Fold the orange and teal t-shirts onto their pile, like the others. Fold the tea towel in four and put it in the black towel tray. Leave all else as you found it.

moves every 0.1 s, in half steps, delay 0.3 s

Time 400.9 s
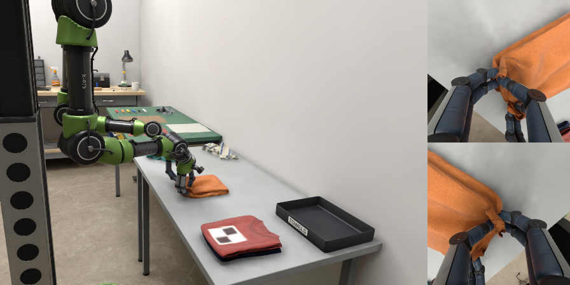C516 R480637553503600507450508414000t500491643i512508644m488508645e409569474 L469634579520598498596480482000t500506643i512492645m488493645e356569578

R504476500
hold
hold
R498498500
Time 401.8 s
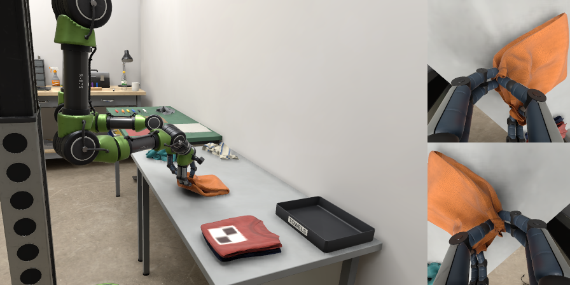C516 R481628554509599513450516415000t500491643i512508644m488508645e406569471 L471627580520598498596480482000t500506643i512492645m488493645e357569578

R525410507502496502500 L521412510499508506500
R519408506 L519410510
R515408504502496500500 L513410507500506502500
R508408503 L507408505
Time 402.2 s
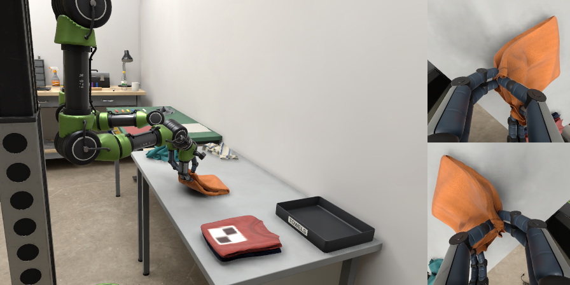C516 R483621555509599514451517415000t500491643i512508644m488508645e407569472 L472621581519598497596481481000t500506643i512492645m488493645e359569578

R504410500500496500500 L502410504500504500500
R496410497500496500500 L494412499500504500500
R485414492500494500500 L483414494502506500500
R475416489 L475416489502506502500
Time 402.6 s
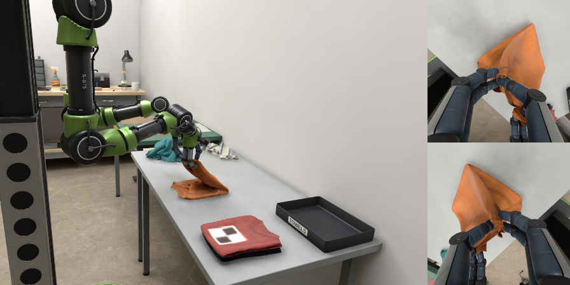C516 R486609556509598515452517414000t500491643i512508644m488508645e409569475 L475609582517598496596482478000t500506643i512492645m488493645e363569578

R468418486498494498500 L468418486502506500500
R462424482500496496500 L462424482
R455432479500496496500 L455430479502504498500
R449436478502496496500 L449436478503504496500
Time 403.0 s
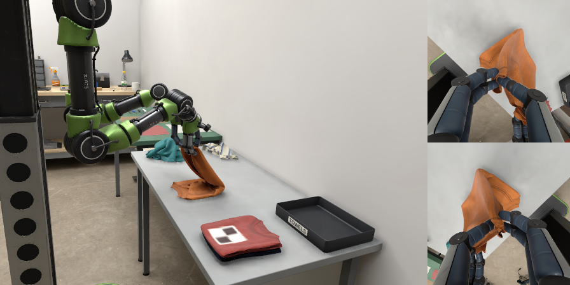C516 R485594555508598516454518413000t500491643i512508644m488508645e411569476 L473594582517598496595482475000t500506643i512492645m488493645e365569578

R447440478502496496500 L447440478
R451452480502496496500 L451454480502504496500
R457468481 L457468481
R464478484500498498500 L464478482
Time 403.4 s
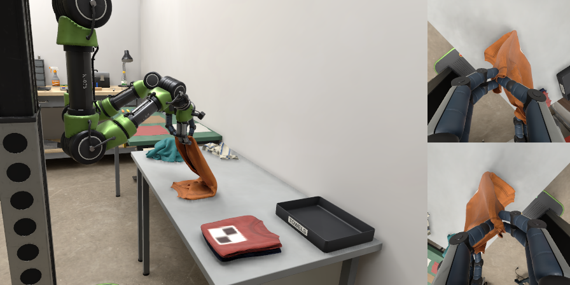C516 R479583552510598516457519412000t500491643i512508644m488508645e409569474 L467583579518598497594482473000t500506643i512492645m488493645e363569578

R466486486 L466484486502502500500
R475490489500498500500 L475490489
hold
L494498497500502500500
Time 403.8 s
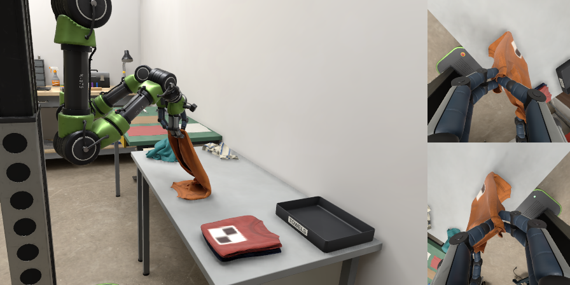C516 R472577549512598517459520411000t500491643i512508644m488508645e406569471 L461577576520598497594480471000t500506643i512492645m488493645e358569578

L498498498
hold
hold
hold
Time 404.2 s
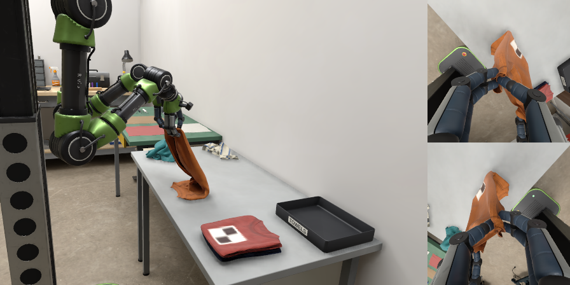C516 R469576548512598517459520411000t500491643i512508644m488508645e405569469 L458576575520598498593480470000t500506643i512492645m488493645e356569578

hold
hold
R534492516 L534492516
R570484532 L570486532
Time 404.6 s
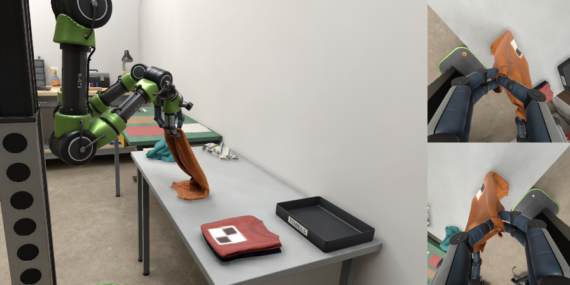C516 R469576548512598517459520411000t500491643i512508644m488508645e405569469 L458576575520598498593480470000t500506643i512492645m488493645e356569578

R604478546 L604480546
R619480552 L619480552
R625494554500500498500 L623494554
R623510554502500496500 L621510556502498496500
R621522552503500494500 L619522554503498494500
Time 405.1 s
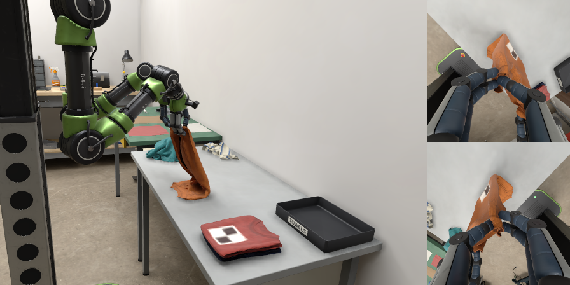C516 R477574552512598517459520411000t500491643i512508644m488508645e411569476 L465574578520598498593480470000t500506643i512492645m488493645e365569579

R619530550503500492500 L617530553
R611542549503502492500 L613540549503500492500
R604554546503502492500 L604554546503500492500
R596562543 L598562543503500492500
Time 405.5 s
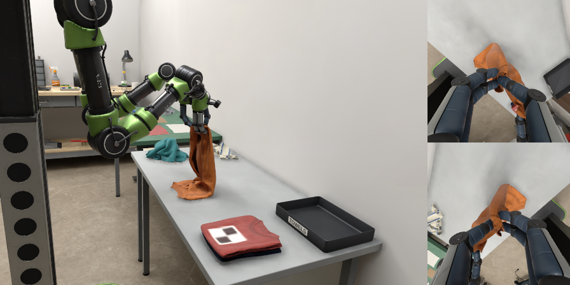C516 R497575560512598517460520411000t500491643i512508644m488508645e425568488 L485575587521598498593480470000t500506643i512492645m488493645e383568581

R587566538503502494500 L587566540503498492500
R566566528503502494500 L566566530503496494500
R536564514503504496500 L534564516502494496500
R481558492504506498500 L481560490500492498500
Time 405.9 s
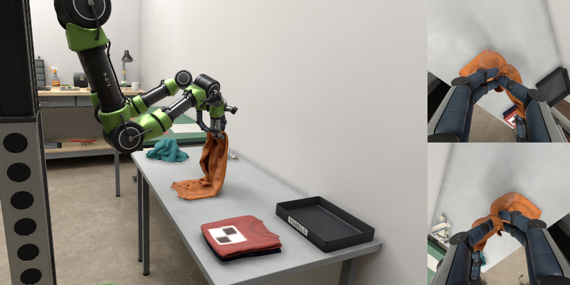C516 R514582568515597518460523411000t500491643i512508644m488508645e434565494 L502583594524597499593477470000t500506643i512492645m488493645e394566584

R434552470504510500500 L432552470498490498500
R404552459502510502500 L404552457498490500500
R398554456500510504500 L398552454496490502500
R402558459499510506500 L404558457497492504500
